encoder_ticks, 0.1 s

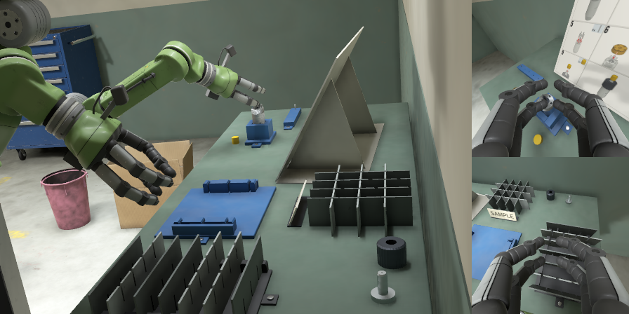R joints 23 -20 84 63 59 -107 95, 597 -306 167, 69 16 -71, 23 -97 0, 17, tips 18 -16 146, 18 17 146, -18 17 146, -18 -17 146. L joints 6 -26 73 70 -13 -84 143, 584 391 130, 57 64 -52, 67 -73 -16, 9, tips 18 13 147, 18 -12 146, -18 -12 145, -18 12 146. Torso joints 645. Base. Camera 947 -1048 469, -28 91 -32, 96 25 -12
2310,1818,3005,2763,2715,835,3134,17,18,-16,146,18,17,146,-18,17,146,-18,-17,146,2114,1752,2882,2841,1899,1093,3674,9,18,13,147,18,-12,146,-18,-12,145,-18,12,146,645,0,0,2048

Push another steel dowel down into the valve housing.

2306,1823,3005,2759,2711,835,3137,17,18,-17,146,18,17,146,-18,17,146,-18,-17,146,2120,1756,2863,2828,1896,1115,3674,8,18,12,146,18,-11,146,-18,-14,148,-18,13,146,644,0,0,2048
